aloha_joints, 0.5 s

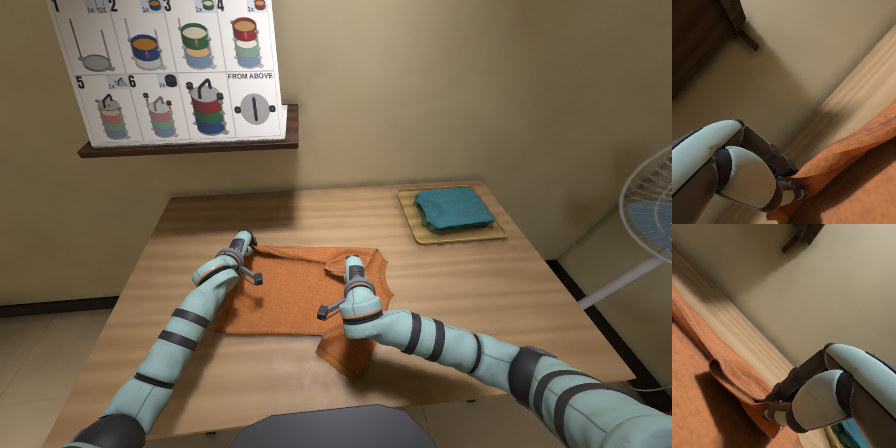R joints 29 26 -58 108 0 -95 106, 474 -81 837, 45 -5 -89, 89 -10 45, 0, tips 14 33 105, 18 41 105, 4 40 106. L joints 21 17 -16 87 5 -37 38, 596 189 817, 50 -6 -87, -86 9 -50, 0, tips 13 -30 105, 19 -41 105, 4 -42 106. Torso joints 276. Base. Head -5 42. Camera 123 -7 1403, 67 -7 -74, -9 -100 1
[0.361, 0.298, -0.284, 1.510, 0.080, -0.647, 0.658, 0.00, 0.013, -0.030, 0.105, 0.019, -0.041, 0.105, 0.004, -0.042, 0.106, 0.509, 0.456, -1.005, 1.892, 0.008, -1.655, 1.847, 0.00, 0.014, 0.033, 0.105, 0.018, 0.041, 0.105, 0.004, 0.040, 0.106, 0.276, 0.000, 0.000, 0.000, -0.088, 0.733]

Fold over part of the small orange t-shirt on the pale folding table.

[0.324, 0.279, -0.270, 1.511, -0.007, -0.559, 0.657, 0.00, 0.013, -0.044, 0.100, 0.017, -0.032, 0.102, 0.004, -0.037, 0.104, 0.493, 0.456, -1.024, 1.878, -0.021, -1.641, 1.866, 0.00, 0.014, 0.045, 0.100, 0.017, 0.035, 0.103, 0.004, 0.034, 0.103, 0.276, 0.000, 0.000, 0.000, -0.088, 0.733]
